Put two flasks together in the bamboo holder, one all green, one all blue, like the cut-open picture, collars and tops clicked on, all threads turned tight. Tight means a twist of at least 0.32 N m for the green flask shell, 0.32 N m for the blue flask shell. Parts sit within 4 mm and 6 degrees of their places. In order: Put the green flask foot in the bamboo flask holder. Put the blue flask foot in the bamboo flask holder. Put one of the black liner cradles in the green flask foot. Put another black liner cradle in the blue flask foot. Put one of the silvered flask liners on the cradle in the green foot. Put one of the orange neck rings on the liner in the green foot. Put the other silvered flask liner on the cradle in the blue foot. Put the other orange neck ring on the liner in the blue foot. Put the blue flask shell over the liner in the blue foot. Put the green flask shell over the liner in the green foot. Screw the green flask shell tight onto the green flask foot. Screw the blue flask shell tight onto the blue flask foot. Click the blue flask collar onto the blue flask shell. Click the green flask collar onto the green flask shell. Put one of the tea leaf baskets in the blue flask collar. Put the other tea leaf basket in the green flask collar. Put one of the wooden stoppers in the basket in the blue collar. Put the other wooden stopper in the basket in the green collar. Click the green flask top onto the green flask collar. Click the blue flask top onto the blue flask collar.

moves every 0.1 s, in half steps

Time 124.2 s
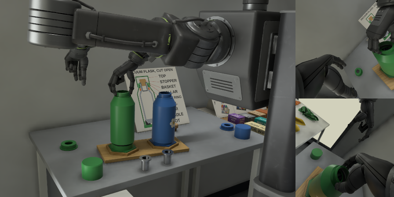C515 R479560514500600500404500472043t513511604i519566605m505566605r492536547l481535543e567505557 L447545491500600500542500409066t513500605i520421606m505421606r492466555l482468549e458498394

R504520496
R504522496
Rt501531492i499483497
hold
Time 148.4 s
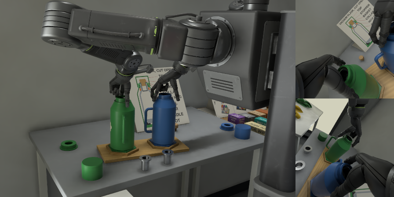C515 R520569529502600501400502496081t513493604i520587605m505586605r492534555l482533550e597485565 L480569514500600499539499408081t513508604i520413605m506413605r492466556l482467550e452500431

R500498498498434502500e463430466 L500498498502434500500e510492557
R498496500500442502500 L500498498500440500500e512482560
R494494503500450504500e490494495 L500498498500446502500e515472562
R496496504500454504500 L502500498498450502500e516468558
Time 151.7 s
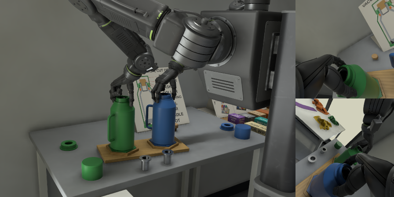C515 R519569529500600501412500452063t513502604i520578606m505578605r492534553l482534548e595483564 L480569514500600500577500436064t513499605i520422606m505422605r492466553l482467548e461480451

R504506496498566498500r500501499e524542517 L498506498500568500500e455558417
R502506500500574500500i500496500 L500506500500574500500e459562413
R502506504502586502500t503507500 L500506500500584500500e465560410
R501506506502606502500t505507500 L500506498500602498500e472564406
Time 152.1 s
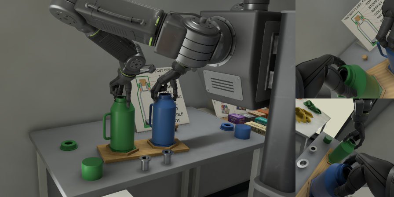C515 R520569529501600500401501488063t510503604i520578605m505579604r492535552l482534548e599490567 L480569514500600499546499411064t513499605i520422606m505422605r492466553l482467548e455488438

R500504504502618502500 L498506496500616498500e482548424
R500504502502616502500t502506501i499494501e438544495 L498506498502614498500
R502504502502606502500t500506501e421516485 L498506500504604498500e501490486
R502504500502598502500e406482472 L498506502504596500500e496514496
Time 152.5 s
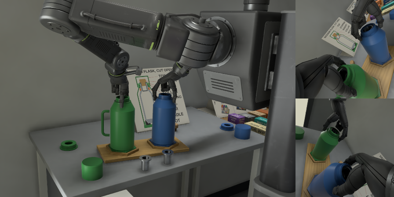C515 R519569529500600500412500547063t513502605i520578605m505578605r492535552l482534548e592498567 L480569513500600498487498401065t513498605i520421606m505420605r492466553l482467548e453491429

R504506500500600500500i499495500e392452456 L498506504502598500500
R504506500500606500500e377424432 L498504502502604498500
R502506500502616498500e367404407 L500504500500616496500
R504506502502628498500e369406389 L502504500500628496500
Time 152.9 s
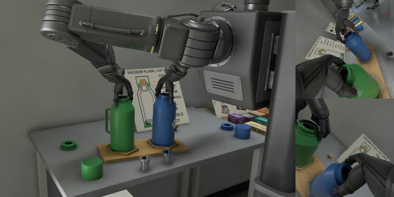C515 R519569529499600499451501587063t513502605i520578605m505578605r492535552l482534548e575488558 L479569514498600499437498422065t514498605i520421606m505421605r492466553l482467548e452499430

R504504502502636498500e384422385 L504504500500636496500
R506504501502640498500t499507500e403448393 L504504500500640496500
R506504501502622498500e427470414 L506504501500624496500
R504504498502598498500e448486438 L506504501500598498500e519508583
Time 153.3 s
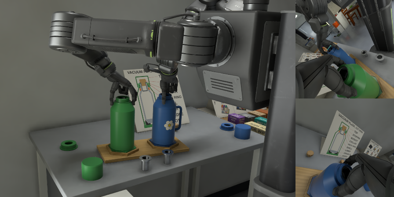C515 R519570530499600500521501598064t513501604i520577605m505577605r492535552l482534548e559477542 L479570514499600500401499484065t514498605i520420606m505421605r492466553l482467548e453506442

R504504498502564498500t499509501i500497501m500496501 L506504501500564498500
L504504498498536500500
hold
Ri499497500
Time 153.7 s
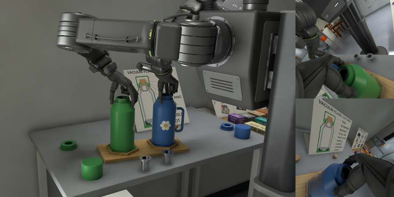C515 R519569530500600501546500589064t512501605i521577606m506578605r492535552l482534548e555476538 L479570514500600501401500511065t513499605i520421606m505421605r492466553l482467548e455505449

hold
Rt500509500m499495500
R504504498t500506500i499498500m500497500 L504502500500500500500t498496500i500502500m500502500
R504500498500498500500t500501500i500499500m500499500 L504500500500498500500t500499500i500501500m500501500
R504496496500492500500t500499500i500501500m500501500 L504496498500492500500t500501500i500499500m500499500
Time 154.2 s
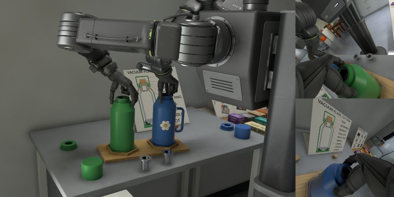C515 R519569530500600501547500588065t513500604i521577605m506578605r492535552l482534548e555476538 L480570514500600500401500512066t514500605i520421606m505421605r492466553l482467548e455505449

R504496496500482500500t500499500i500502500m500502500 L502496498500482500500t500501500i500498500m500498500e497490490
R504496498500464500500t499498500i500503500m500503500e512500515 L502496498500464500500t500502500i500497500m500497500
R504496498500428500500t499497500i500503500m500503500 L502496498500428500500t500502500i500497500m500497500
R504498498500396500500t500493500i500506500m500507500r500500501l500500501e536476522 L504496498500396500500t500506500i500495500m500494500r500500501
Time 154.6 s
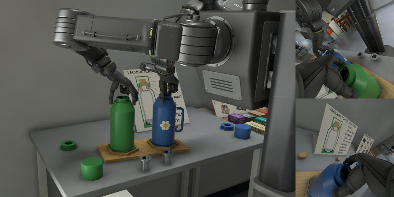C515 R519569530500600500531500595070t512498604i521580605m506580605r492535552l482534548e557475539 L479569514500600500400500495071t513502605i520418606m505419605r492466553l482467548e454503445

R504498498500372500500i499505500r500500502e551474532 L504498498500372500500r500500502l500500501
R504498496500366498500i499504500e568492558 L504496498502364500500t499504499
R504498496500372498500m499502500l500500501e588522584 L504496498502370498500l500500501e495456431
R506500499500380500500r500499501 L504496500504380498500r500500501l500500501
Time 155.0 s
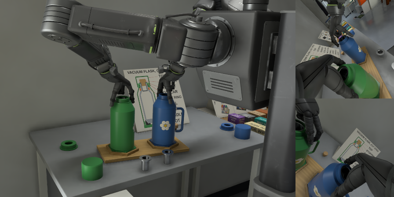C515 R519569529501600500454500589081t513492604i520586605m505587605r492535554l482534549e567473546 L479569513498600498434498425081t513507604i520414605m505414605r492466555l482467549e452498432

R504500500500390502500e596534579 L506496501504390498500t500501500e509444477
R504500500500396502500l500499501e603542575 L508496499502398498500e504474482
R504500498498402502500e607556574 L510496499502404496500e496524477
R504500500498396500500e614564567 L506496501502396498500e489556487
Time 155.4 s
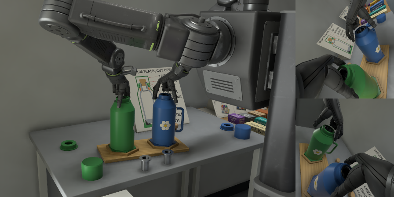C515 R519569529501600500413501549081t513492604i520586605m505587605r492534555l482533550e582479558 L480569513500600498484498401081t513508604i520414605m505414605r492466555l482467550e453493428

R504500502500382500500e609550552 L500496502504380500500
R502500502500388502500e581526531 L498494504506384503500
R502498502500410504500 L497494506508406503500
R500498502498434504500 L500494504506432503500
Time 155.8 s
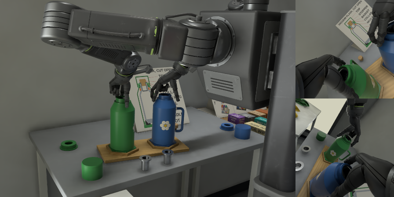C515 R520569529501600501400501499081t513492604i520586605m505587605r492534555l482533550e595484564 L480569514501600499536499407081t513508604i520414605m505414605r492466555l482467550e452500430

R500498500498450502500 L500498500502448502500e504504541
R500498500498454500500 L502498498500454502500e504494541
R502498498498456500500e456434459 L502500498500456502500e507490545
R498498500500458502500e465458472 L502498498500456502500e509482547
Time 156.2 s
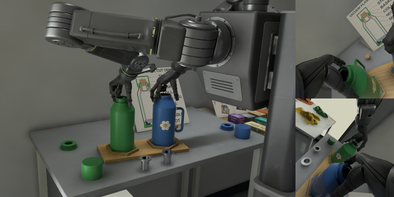C515 R520569529501600500405501468081t513492604i520586605m505587605r492534555l482533550e592476560 L480569514500600500563500423081t513508604i520414605m505414605r492466555l482467550e452501436

R496498502502460502500e522546524 L502498500500456500500e511476551
R498498502502458502500e551600550 L502498500500456500500e514470554
R506498501500454500500 L502500500500454500500e518468554
R510498501498452500500e546610539 L504498500500454502500e520466556
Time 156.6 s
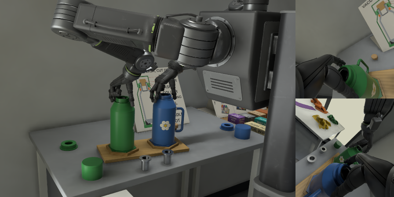C515 R519569529500600501413501450081t513492604i520586605m505587605r492534555l482533550e596485565 L480569514501600500578500438081t513508604i520414605m505414605r492466555l482467550e454496444

R506498499498452500500 L502498498500454502500e522466555
R502498496498450500500 L502498498498452500500e530456562
R502500496500426500500 L500500498498428500500e555430588
R502500498500402500500 L500500498498402500500e579414609
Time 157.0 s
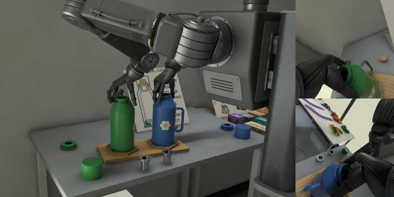C515 R519569529501600501431501427081t513492604i520586605m505587605r492534555l482533550e599497568 L480569514501600500593499463081t513508604i520414605m505414605r492466555l482467550e459489453

R502500498498398500500 L500498498500400502500e587418606
R502498498496414502500 L502494500500414504500e578436583
R500498496498444502500 L500494498500444502500
Le529482527
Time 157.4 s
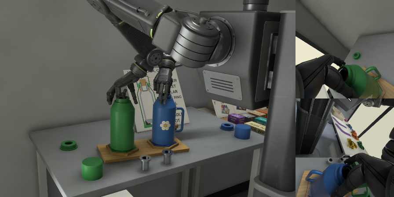C515 R520569530500600500476500403081t513492604i520586605m505587605r492534555l482533550e592505567 L480569514500600500599500513081t513508604i520414605m505414605r492466555l482467550e471478467

L500498496
R500498498
hold
R502498500500500500500
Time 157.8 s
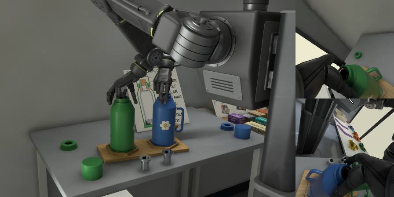C515 R520569529500600500479500402081t513492604i520586605m505587605r492534555l482533550e591505567 L480569514500600500599500515081t513508604i520414605m505414605r492466555l482467550e472477468

hold
Rt500506500i500496500m500495500 Lt500495500i500504500m500506500
R500500498500504500500t500512500i500491500m500490500 L500498498500504500500t500490500i500510500m500511500e508494505
R500500498500506500500t500508500i500490500m500489500 L500500498500506500500t500493501i500505500m500502500e512488505
R500502498500508500500t500510501i500497501m500495500l500500499 L500500498500508500500t500482501i500507501m500508500r500500499l500500499e515486508
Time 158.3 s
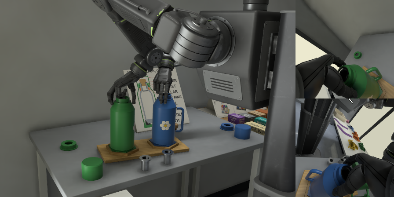C515 R519569530500600500477500403064t513501604i520578606m505578605r492534555l482533550e592505567 L480569514500600500599500514066t513500605i520421606m505421605r492466555l482467550e473476469

R500504498500514500500t500514501i500496501m500495500r500500498l500500498 L502502498500514500500t500481500i499508501m500509500r500500498l500500498e512488505
R500504498500526500500t500507501i500499500m500499500 L502504498500526500500t500486500i500507501m500508500r500500497
R500506498500550500500t501507500i499496500m500497500 L500506498500550500500t500495500i500503500m500503500l501500498
R500508498502584500500t503507500 L498508498500584500500t499496500r500499499e470498457
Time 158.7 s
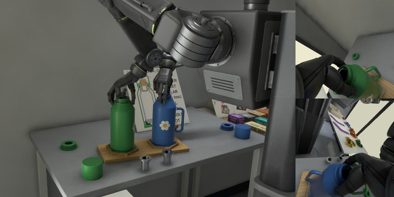C515 R520569530500600500469500405063t511502605i520578606m505578605r492534553l482533548e594504568 L480569514500600500600500505062t514496605i520422606m505422605r492466553l482467548e474474468

R500508500502604500500i499497500e542442502 L500508498500604500500t499495500e445514430
R500508498500606502500e525420495 L500506498500606500500e429536412
R500508498498598502500e502408484 L500506498500598500500e422554401
R502508498498590500500e499434488 L500506498500592500500e427566396
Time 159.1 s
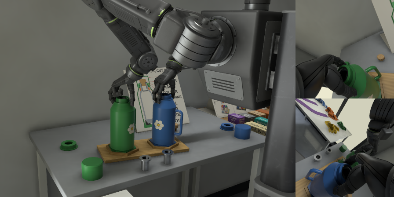C515 R519570530500600502421501439064t513502605i520579605m505579605r492534553l482533548e599493567 L480569514500600499586500449063t513498605i520422606m505422605r492466552l482467547e465477456

R504506496498590500500e512496501 L500506498500594500500e432574386
R502506496498596500500 L500506498500598498500e440576381
R502506500500608502500 L500506498500606498500e451580380
R500506502502622504500 L500506498500620498500e465574392
